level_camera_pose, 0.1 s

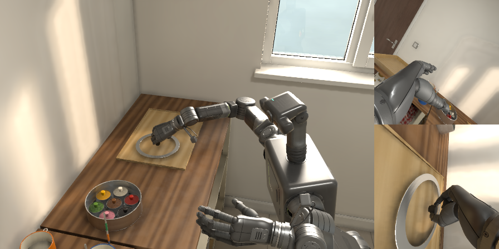R -136 969 1380, -37 77 52, -81 0 -59, 11, tips 15 27 124, 15 63 126, 7 44 72, -10 40 64, -21 39 58. L 85 640 629, -62 14 77, 77 29 57, 96, tips 15 12 123, 21 -106 124, 4 -106 125, -13 -107 122, -28 -104 102. Base. Camera 1858, 0 53 85, 100 -1 0
R466742595463577552419500441011t500500500i500500500m500500500r500500500l500500500 L521660407438514577577529557096t500500500i500500500m500500500r500500500l500500500 B500500500

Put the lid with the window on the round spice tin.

R466738595462577552419500441000t501516496i502484495m500500497r500500498l501501497
